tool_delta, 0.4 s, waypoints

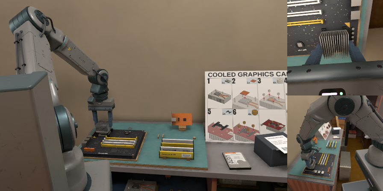R -211 466 1028, -1 100 0, -98 -1 18, 57. Base. Camera 547, -2 31 95, 100 6 0

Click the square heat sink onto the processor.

R500500502500500500482 B500500500
